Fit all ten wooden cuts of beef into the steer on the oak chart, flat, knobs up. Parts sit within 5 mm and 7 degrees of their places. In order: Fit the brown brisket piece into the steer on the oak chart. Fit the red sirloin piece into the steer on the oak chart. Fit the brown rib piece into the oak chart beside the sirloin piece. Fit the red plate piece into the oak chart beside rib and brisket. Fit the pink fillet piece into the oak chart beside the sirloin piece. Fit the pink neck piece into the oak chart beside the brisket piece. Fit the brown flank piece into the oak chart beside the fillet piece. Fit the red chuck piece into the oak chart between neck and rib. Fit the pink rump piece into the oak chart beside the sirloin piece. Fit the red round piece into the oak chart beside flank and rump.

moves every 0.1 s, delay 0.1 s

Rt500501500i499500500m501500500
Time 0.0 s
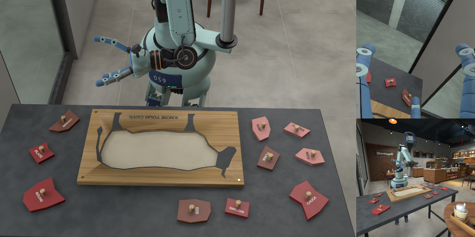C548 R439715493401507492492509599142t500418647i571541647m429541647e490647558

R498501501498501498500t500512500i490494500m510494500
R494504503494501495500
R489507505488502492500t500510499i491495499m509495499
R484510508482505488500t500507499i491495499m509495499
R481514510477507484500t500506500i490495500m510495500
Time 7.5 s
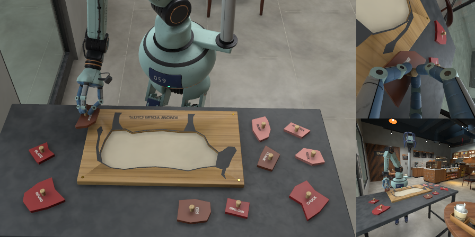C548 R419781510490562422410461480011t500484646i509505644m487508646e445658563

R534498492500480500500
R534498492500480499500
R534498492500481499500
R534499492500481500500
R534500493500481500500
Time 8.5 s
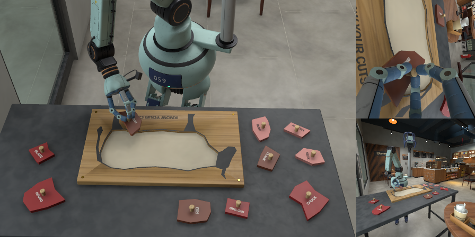C548 R456780503541562433443461428011t500484646i508505644m487507646e450657557

R534500492500481499500
R535500492500481499500
R534501492500481500500
R534501492500481500500i500499500m506492496
R534501492500482500500
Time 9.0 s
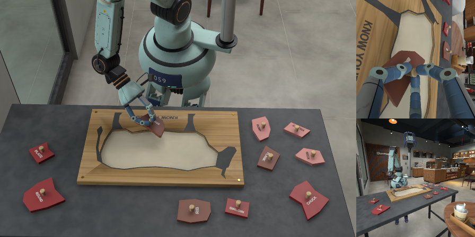C548 R475781499562562452472461412011t500484646i508505643m487507646e455659551

R534502491500482499500
R534502491500482499500
R534502492500482500500
R535503492500481500500
R532504492500483500500
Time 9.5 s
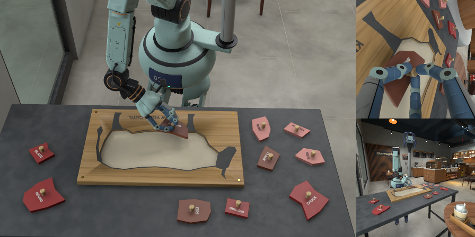C548 R494782495575562476503461408011t500484646i509505644m487507647e462662542

R529506493500485500500
R524507494499487500500
R518508495500490499500
R511509497500494499500
R504510499
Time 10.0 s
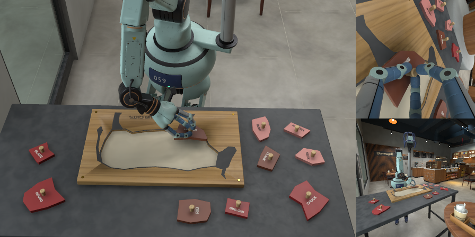C548 R508786492579562496526461412011t500484646i509505644m487507647e469668533

hold
hold
R500500500
hold
hold
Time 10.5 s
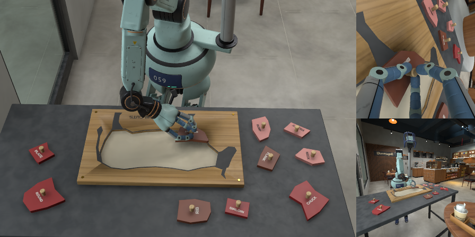C548 R509788492579562496526461412011t500484646i509505644m487507647e469670531

R498500498501499499500
R497501496503499497500
R497502496503499496500
R498504497
R499505499
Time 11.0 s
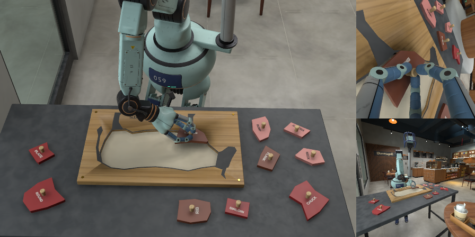C548 R508788491581558499526462411011t500484646i509505644m487507647e467673529

R500504500
R500504500
R500505501
R500505501
R500504501i501499500m506493496
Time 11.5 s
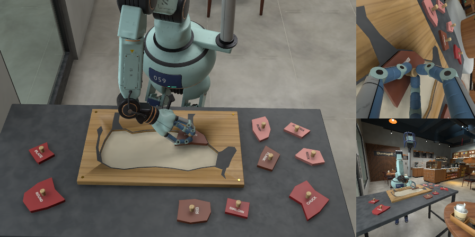C548 R508791491581558499526462411011t500484646i509505644m487507647e467675528

R501503501
R501502501
R500502500
hold
hold
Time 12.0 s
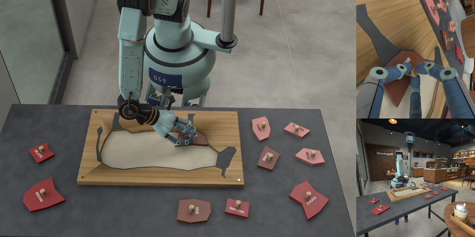C548 R508793491581558499526462411012t500484646i510504644m487507646e467676527

Ri499500500
Rt500504498m503496498
R500499500t500499500i501500500m499500500
R500498500t500497500i502501500m498501500
R500497500t500496500i504502500m496502500
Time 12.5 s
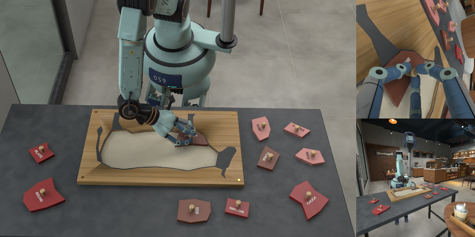C548 R508792491581558499526462411015t500482647i510504644m485508647e467676527

R500492500t500495500i507504501m494503500
R501486498i507505502m495503500
R506483489500501500500t500498500i506505502m497502500
R513484477500502500500
R519489464500503500500i502502501
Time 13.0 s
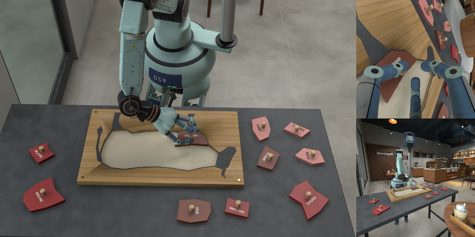C548 R510785486581559498525462411028t500477647i518510646m480511647e470672529

R523494455500503500500
R525497452499504499500
R525498452499505499500
R525499452499505500500
R525500452499505500500
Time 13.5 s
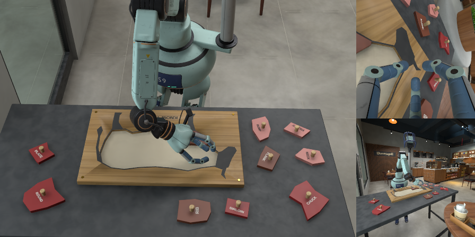C548 R522783463581558493519462409029t500477647i519511646m480511647e476678523

R525501451499505500500
R524502452499505500500
R524503454498504499500
R522504459498504499500
R517505465499504500500
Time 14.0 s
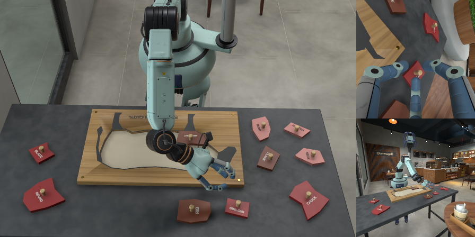C548 R536784437580558487513461409029t500477647i519511646m480512647e484692515

R513506473499504500500
R509507483
R505507491
R502504495
hold
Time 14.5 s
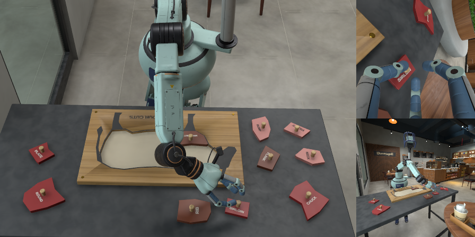C548 R541787427580558483510460409029t500477647i519511646m480512647e488703510

hold
hold
R504504500
R508508499
R508514499
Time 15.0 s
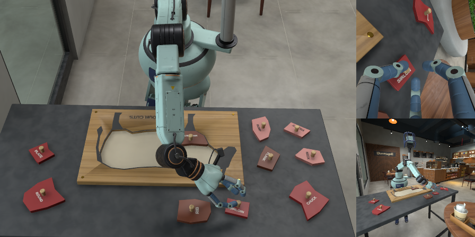C548 R543788426580558483510460409029t500477647i519511646m480512647e489704510

R505518499
R503516500
R501510500
R500505500
hold
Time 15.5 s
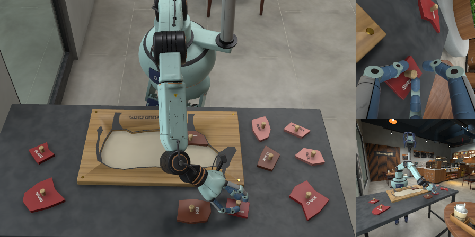C548 R545796426580558483510460409029t500477647i519511646m480512647e490710508

hold
Rt500505500i496498500m505497500
hold
Rt500505500i496498500m505497500
Rt500505500i496498500m505497500
